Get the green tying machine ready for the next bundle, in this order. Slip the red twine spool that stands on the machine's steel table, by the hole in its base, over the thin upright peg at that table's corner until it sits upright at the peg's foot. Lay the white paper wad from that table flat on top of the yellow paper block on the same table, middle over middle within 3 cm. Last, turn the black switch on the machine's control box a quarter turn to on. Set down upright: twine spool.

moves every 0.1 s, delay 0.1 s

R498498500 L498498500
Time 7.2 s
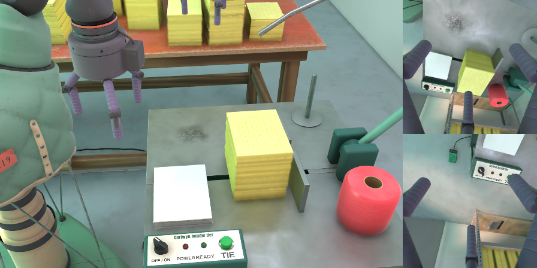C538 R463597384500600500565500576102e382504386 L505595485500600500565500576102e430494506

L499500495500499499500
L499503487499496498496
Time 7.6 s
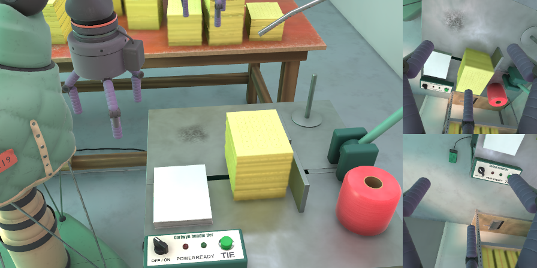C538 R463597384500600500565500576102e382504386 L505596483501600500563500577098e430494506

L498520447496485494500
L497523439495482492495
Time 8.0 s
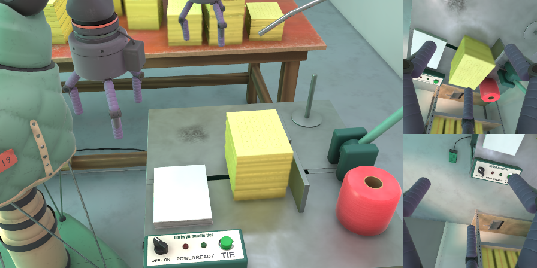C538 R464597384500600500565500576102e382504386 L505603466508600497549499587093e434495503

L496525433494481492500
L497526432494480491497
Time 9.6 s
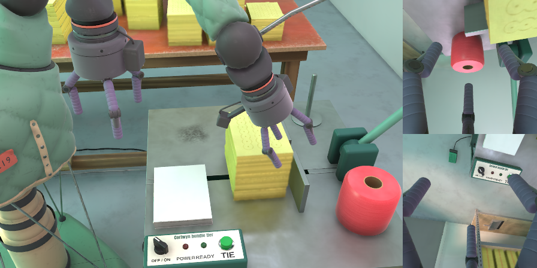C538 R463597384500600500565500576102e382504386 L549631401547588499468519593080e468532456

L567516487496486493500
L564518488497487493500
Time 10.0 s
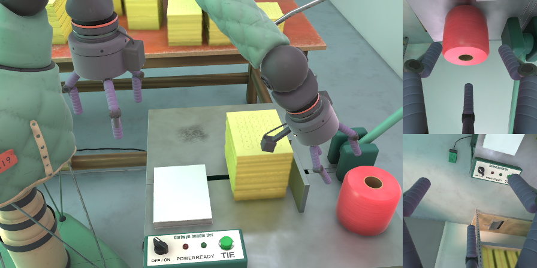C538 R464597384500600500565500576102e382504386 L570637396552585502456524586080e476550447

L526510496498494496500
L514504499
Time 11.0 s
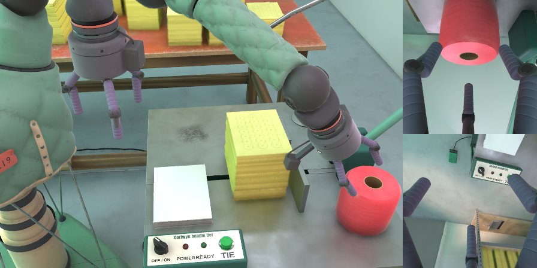C538 R463597384500600500565500576102e382504386 L577642395554584504452527583080e478561443

L501532499
L503531500
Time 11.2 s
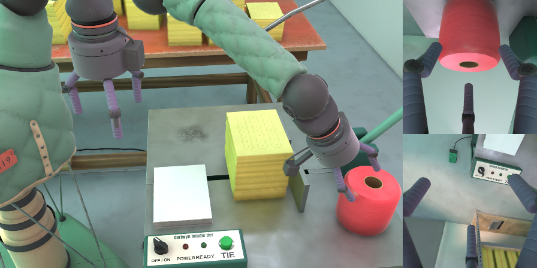C538 R463597384500600500565500576102e382504386 L577648394554584504451527583080e478566442

L503527500
L502517501
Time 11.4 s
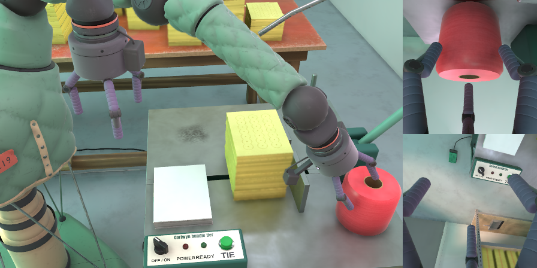C538 R464597384500600500565500576102e382504386 L578652394554584505451527583080e479568441

hold
hold
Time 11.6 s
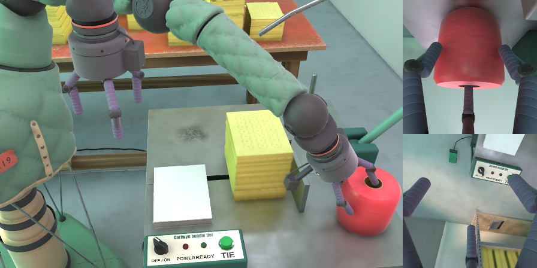C538 R464597384500600500565500576102e382504386 L578655394554584504451527583080e479573441

L498498500500500500460
L498499500500500500460
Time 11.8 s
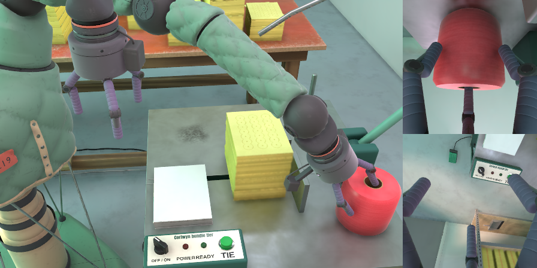C538 R463597384500600500565500576102e381504386 L579655394554584504451527583080e479573441

L498498500500500500460
hold
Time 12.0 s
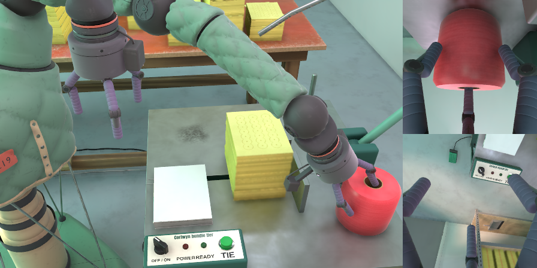C538 R463597384500600500565500576102e382504386 L579655394554584504451527583080e479573441

hold
L498498501500500500460
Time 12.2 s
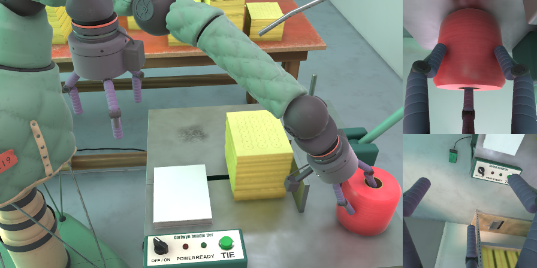C538 R463597384500600500565500576102e382504386 L578655394554584504451527583065e479573441

L498498501500500500490
L498499501500500499490
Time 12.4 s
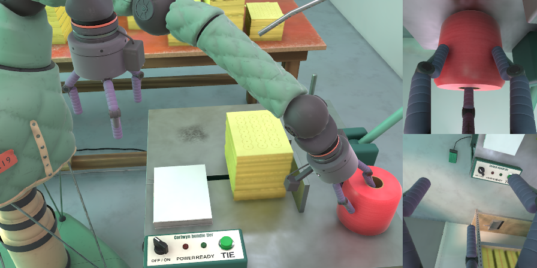C538 R463597384500600500565500576102e382504386 L578655394554584504451527583063e479573441

L498498501500500499490
L497495501
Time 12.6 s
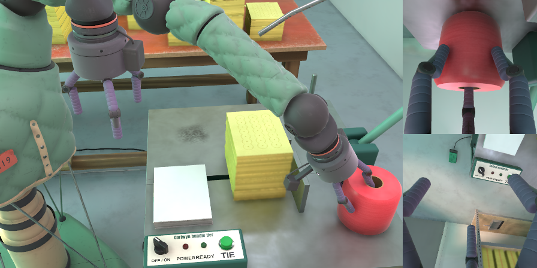C538 R463597384500600500565500576102e382504386 L578655394554584504451527583062e479572441

L494489501
L490480500
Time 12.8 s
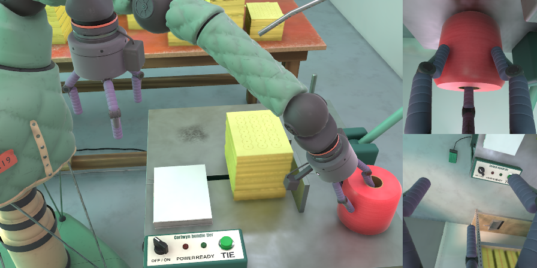C538 R464597384500600500565500576102e382504386 L578654394553584504451527583061e479571441

L487472500501500499490
L488469499501500499460
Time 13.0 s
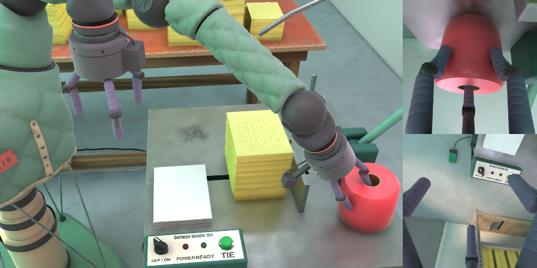C538 R464597384500600500565500576102e382504386 L576651394553584504451527583057e478567442

L489472499500500499490
L492481500500500499460
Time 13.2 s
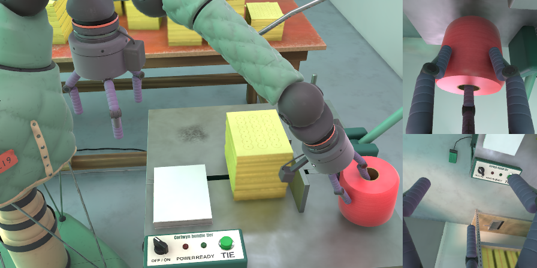C538 R463597384500600500565500576102e381503386 L574647394553584504451527583054e478562443

L495489500500500499490
L497493500500500499490
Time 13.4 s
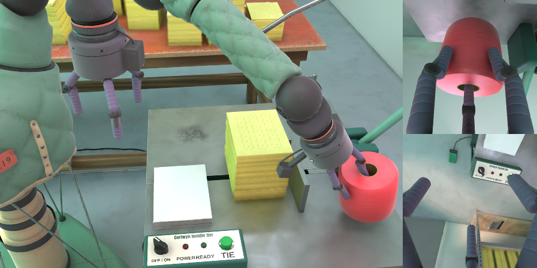C538 R463597384500600500565500576102e381504386 L574645394554584504451527583054e477560443

L498495500500500499490
hold
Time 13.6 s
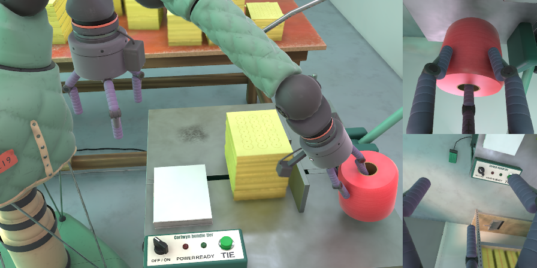C538 R464597384500600500565500576102e381504386 L573645394553584504451527583054e477560443

L498495500500500498500
hold
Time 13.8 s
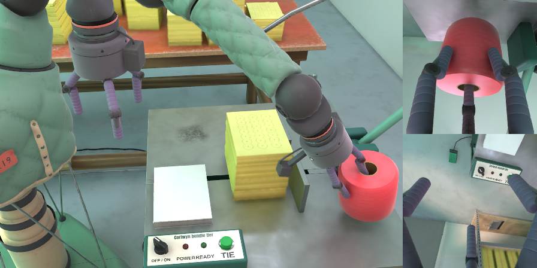C538 R464597384500600500565500576102e381504386 L573645394554584504451527583054e477560443

hold
hold
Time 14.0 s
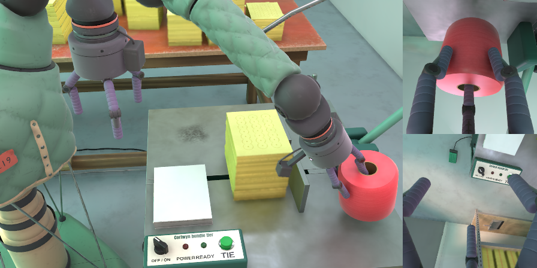C538 R464597384500600500565500576102e381503386 L573645394554584504451527583054e477560443

L499496500
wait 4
L498496500
L497495500
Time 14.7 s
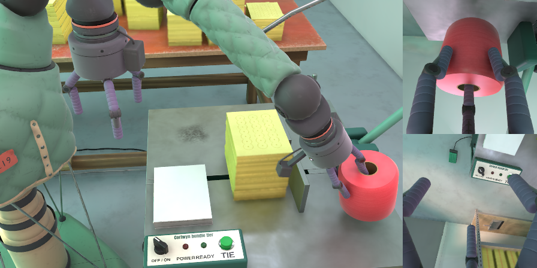C538 R464597384500600500565500576102e381504386 L573645394554584504451527583054e477560443

L497494500
hold
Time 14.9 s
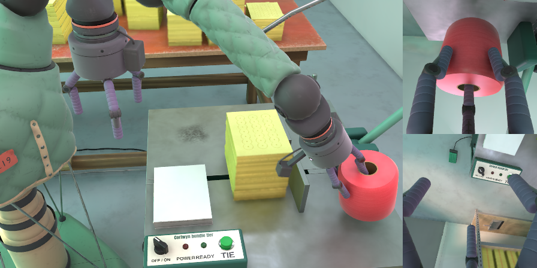C538 R464597384500600500565500576102e381504386 L573645394554584504451527583054e477560443

hold
hold
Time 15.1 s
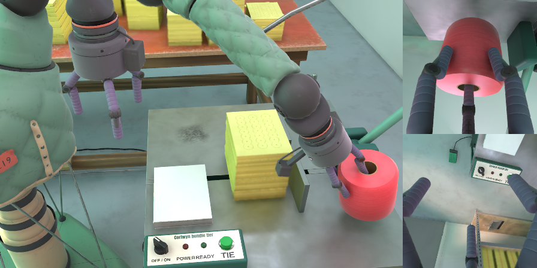C538 R464597384500600500565500576102e381504386 L573644394554584504451527583054e477559443

L498495501
L493490503500501498500
L487484508501501496500e497477508
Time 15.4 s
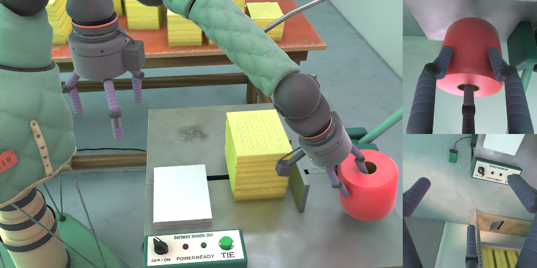C538 R464597384500600500565500576102e381504386 L573644394554584504451527583054e477558444

L478476515501502492500e491461517
L469470521502502489500e485452522
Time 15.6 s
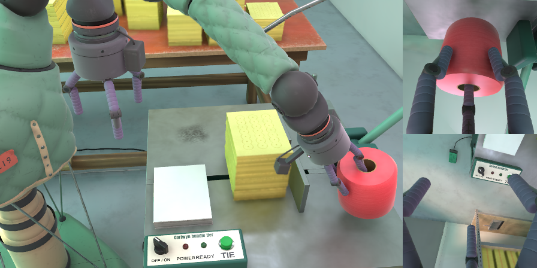C538 R464597384500600500565500576102e381504386 L572643395555583504452528583054e476556445

L464468528502503486500
L462470534502503484500
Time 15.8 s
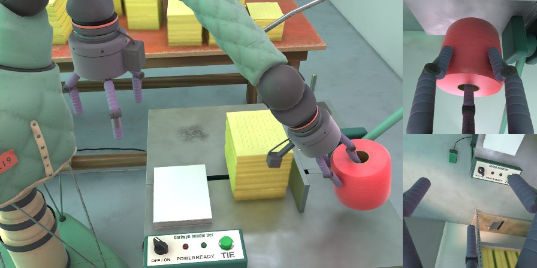C538 R464597384500600500565500576102e381503386 L567637399561579504456530584054e472544451

L462474541502504482500
L464478549502504482500
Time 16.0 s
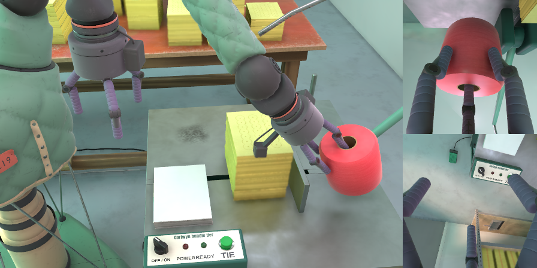C538 R463597384500600500565500576102e382504386 L561633405568573504460533585054e468537457

L468483556502504484500
L474488563501502489500
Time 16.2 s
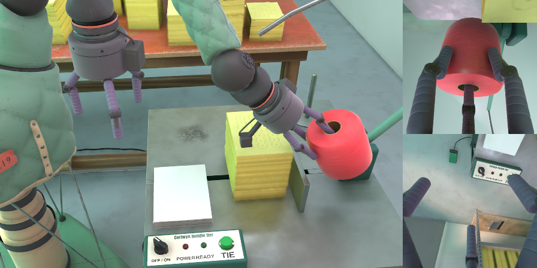C538 R463597384500600500565500576102e382504386 L555630412575566503466536587054e463533464

L482492567
L489495570500499500500
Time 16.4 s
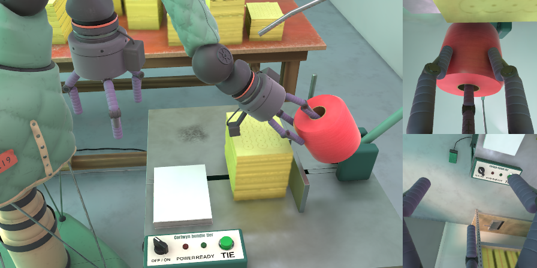C538 R463597384500600500565500576102e382504386 L551629422579561501469538587054e459530471

L496495571500498505500
L503492572499497511500
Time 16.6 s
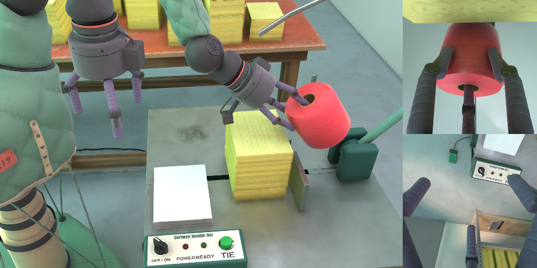C538 R463597384500600500565500576102e382504386 L550628434578562501469538587054e457527478

L508487567499496515500
L511482559499496516500
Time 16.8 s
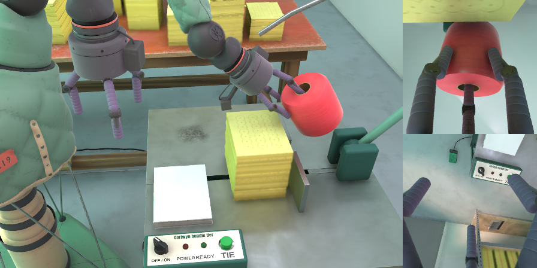C538 R464597384500600500565500576102e382504386 L550628445574568502465536587054e456523484

L513478549499496517500
L514475541498496516500
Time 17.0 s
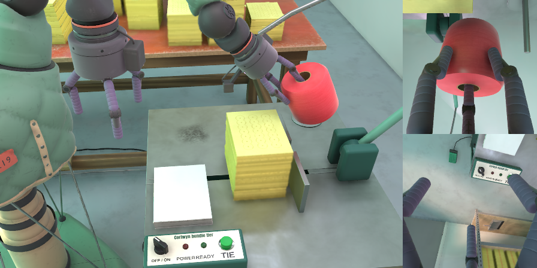C538 R464597384500600500565500576102e382504386 L552626455566575503459532585054e458519488

L514472534498496515500
L514471529498496514500
